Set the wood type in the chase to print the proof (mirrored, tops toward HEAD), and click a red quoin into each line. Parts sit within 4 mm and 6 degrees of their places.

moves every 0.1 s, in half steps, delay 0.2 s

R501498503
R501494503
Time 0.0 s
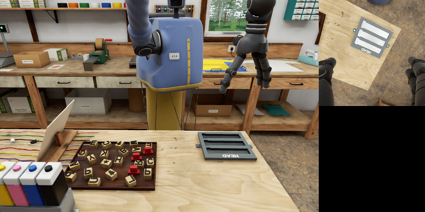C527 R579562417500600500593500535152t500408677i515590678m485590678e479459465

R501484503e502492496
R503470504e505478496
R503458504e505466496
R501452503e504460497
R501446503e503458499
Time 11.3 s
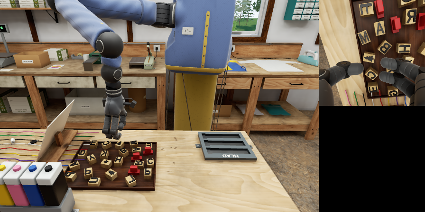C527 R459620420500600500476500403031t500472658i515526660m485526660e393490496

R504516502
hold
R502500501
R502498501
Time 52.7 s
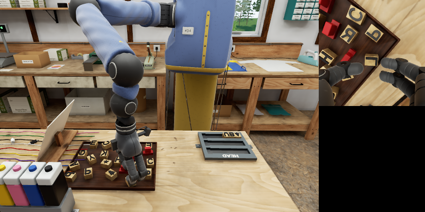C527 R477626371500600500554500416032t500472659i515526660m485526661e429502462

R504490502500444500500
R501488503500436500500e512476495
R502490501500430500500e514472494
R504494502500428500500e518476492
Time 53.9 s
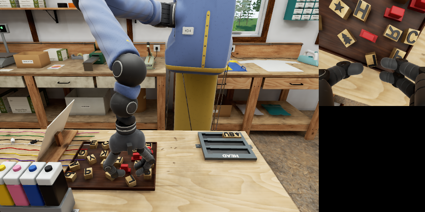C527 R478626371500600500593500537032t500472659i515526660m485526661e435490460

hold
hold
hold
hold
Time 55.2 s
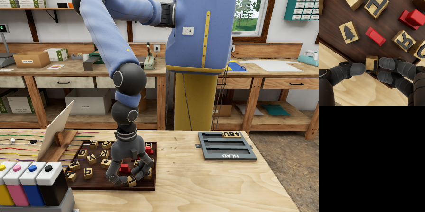C527 R477633372500600499584500554024t500476658i515522660m485522660e435494460

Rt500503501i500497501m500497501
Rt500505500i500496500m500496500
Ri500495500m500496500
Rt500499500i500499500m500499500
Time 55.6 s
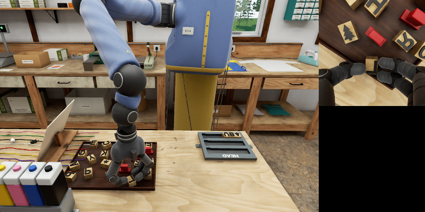C527 R477634372500600499584500554021t500478659i515521660m485521660e435494460

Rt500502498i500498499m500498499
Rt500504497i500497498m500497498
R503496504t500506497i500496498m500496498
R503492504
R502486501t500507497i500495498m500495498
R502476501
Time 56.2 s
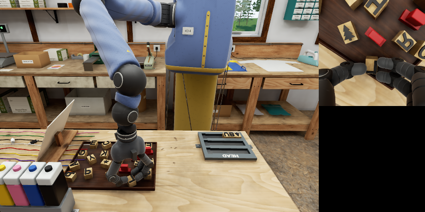C527 R477634372500600499584500554019t500478659i515519660m485519660e435494460

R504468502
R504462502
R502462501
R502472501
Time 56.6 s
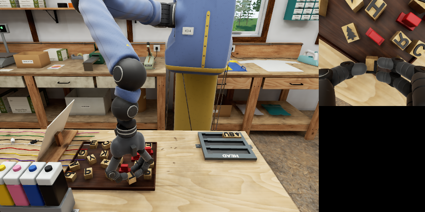C527 R477629372500600499584501554018t500479659i515519660m485519660e434492460

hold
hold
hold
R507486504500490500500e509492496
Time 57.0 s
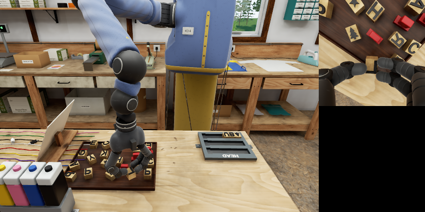C527 R477624372500600499584501554018t500479659i515519660m485519660e434489461

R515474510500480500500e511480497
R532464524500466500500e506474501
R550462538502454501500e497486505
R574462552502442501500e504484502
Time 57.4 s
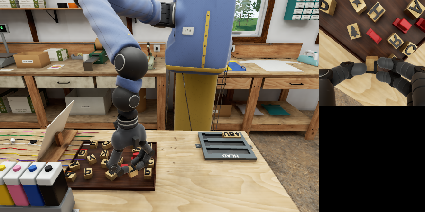C527 R479621373500600499578500563018t500479659i515519660m485519660e434486461

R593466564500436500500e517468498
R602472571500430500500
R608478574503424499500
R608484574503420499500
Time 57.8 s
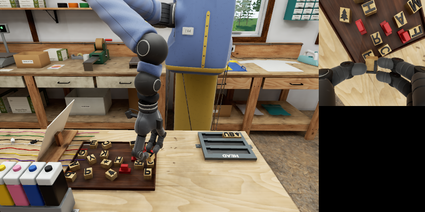C527 R496614385499600499544501590018t500479659i515519660m485519660e435479463

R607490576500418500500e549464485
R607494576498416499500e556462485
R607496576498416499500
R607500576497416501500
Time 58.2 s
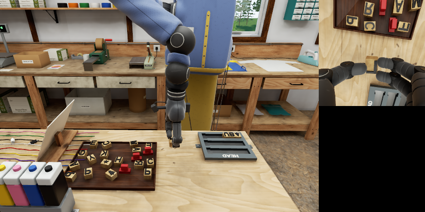C527 R518612401499600498484502599018t500479659i515519660m485519660e444470461

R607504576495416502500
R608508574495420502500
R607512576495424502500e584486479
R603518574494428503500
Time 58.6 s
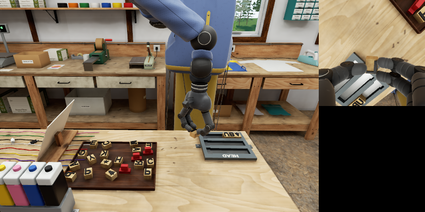C527 R541613417500600494429504570018t500479659i515519660m485519660e458463457

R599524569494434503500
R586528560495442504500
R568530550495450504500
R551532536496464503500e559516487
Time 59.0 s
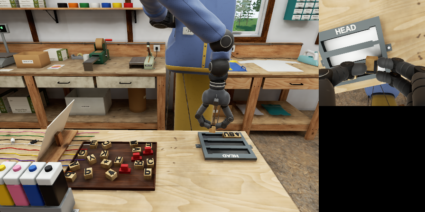C527 R563618433501599490403503525018t500479659i515519660m485519660e478461452

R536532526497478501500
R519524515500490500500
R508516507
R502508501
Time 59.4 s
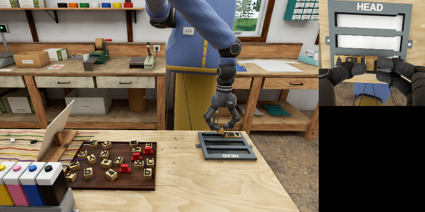C527 R573625440501599488400501501018t500479659i515519660m485519660e492463449

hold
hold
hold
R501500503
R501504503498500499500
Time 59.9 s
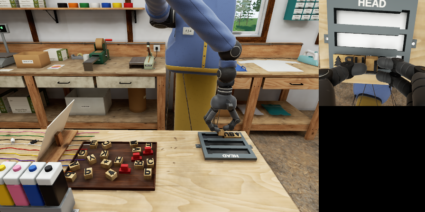C527 R573627440501599488400502501018t500479659i515519660m485519660e493466448

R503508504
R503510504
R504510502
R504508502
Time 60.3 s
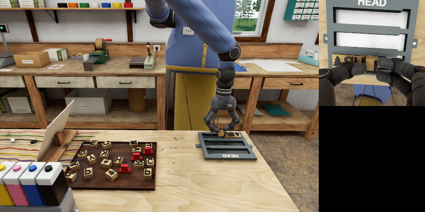C527 R573628440502599487400502501018t500479659i515519660m485519660e493467448

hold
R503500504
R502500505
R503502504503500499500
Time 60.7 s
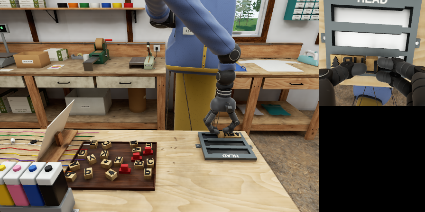C527 R573630440502599487400502501018t500479659i515519660m485519660e493468447

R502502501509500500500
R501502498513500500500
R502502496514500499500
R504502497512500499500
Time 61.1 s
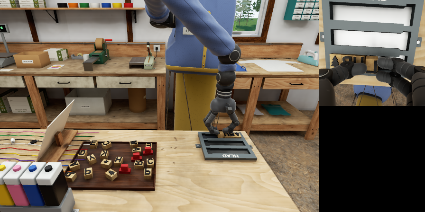C527 R573630441502600490400502501018t500479659i515519660m485519660e493469447

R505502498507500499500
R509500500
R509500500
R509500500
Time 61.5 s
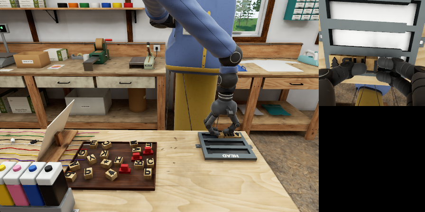C527 R573631440503600499400503501018t500479659i515519660m485519660e491471447

Rt500506496i500495498m500495498
Rt500503498i500498499m500498499
Rt500499500i500499500m500499500
Rt500498500i500501500m500501500
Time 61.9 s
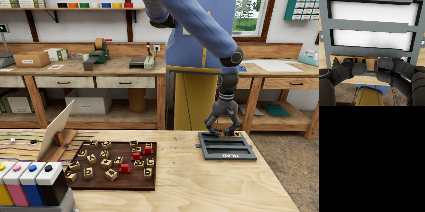C527 R574631440502600499400502501018t500479659i515520660m485520660e492472447

Rt500496500i500503500m500503500
Rm500502500
hold
hold
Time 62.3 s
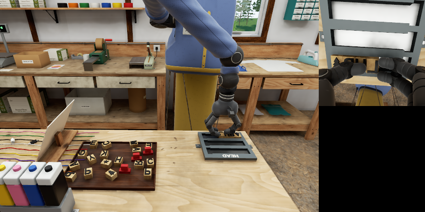C527 R574632440503600499400503501022t500477659i515521660m485522660e492472447

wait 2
Rt500501500
R499498502i500499500
hold
R502500501
hold
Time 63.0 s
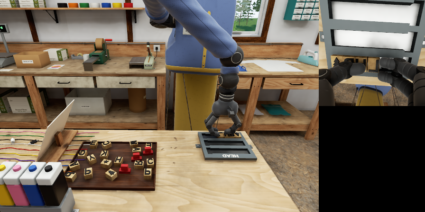C527 R574632440503600499400503501024t500476659i515523660m485523660e492472447

hold
R498486499t500496500i500504500m500504500
R493474496501498503500
R477462488
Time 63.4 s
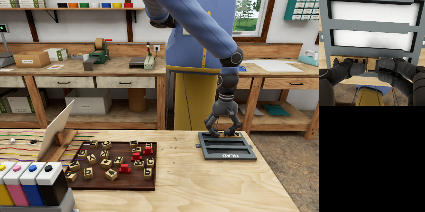C527 R574632440503600499400503501024t500476659i515522660m485523660e492472447

R460458478500496500500e466462516
R435456465500496500500
R416458454502496501500
R406466447501494503500
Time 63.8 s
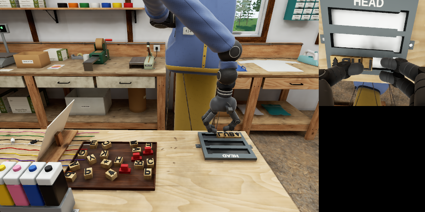C527 R569625437502600499400502499031t500472659i515526660m485526660e487465449

R402474445501494503500
R402480445501494503500e408512519
R401486444e408522519
R400494446501496503500e408534519
